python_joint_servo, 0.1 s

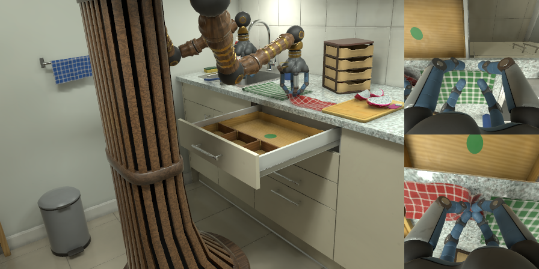R joints -51 45 47 79 -33 -109 -50, 720 36 953, 0 1 -100, 62 78 1, 9, tips 0 -16 173, 12 0 172, 0 13 172, -11 0 171. L joints 57 51 -73 109 55 -115 -8, 638 315 1028, 0 0 -100, -71 71 0, 50, tips 0 35 179, 35 0 179, 0 -35 179, -34 0 179. Torso joints 454. Base. Camera -528 -1170 1413, 47 81 -35, 84 -53 -8
right.servo_j([-0.889, 0.780, 0.820, 1.379, -0.568, -1.907, -0.871])
right.gripper.move(0.009)
right.move_thumb(0.000, -0.016, 0.173)
right.move_index(0.012, 0.000, 0.172)
right.move_middle(0.000, 0.013, 0.172)
right.move_ring(-0.011, 0.000, 0.171)
left.servo_j([0.999, 0.899, -1.270, 1.897, 0.966, -1.999, -0.131])
left.gripper.move(0.050)
left.move_thumb(0.000, 0.035, 0.179)
left.move_index(0.035, 0.000, 0.179)
left.move_middle(0.000, -0.035, 0.179)
left.move_ring(-0.034, 0.000, 0.179)
torso.move(0.454)
base.move(0.000, 0.000, 0.000)

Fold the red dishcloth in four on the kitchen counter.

right.servo_j([-0.878, 0.792, 0.813, 1.388, -0.577, -1.936, -0.875])
right.gripper.move(0.000)
right.move_thumb(0.000, 0.003, 0.161)
right.move_index(-0.014, 0.000, 0.153)
right.move_middle(0.000, -0.012, 0.153)
right.move_ring(0.014, 0.000, 0.153)
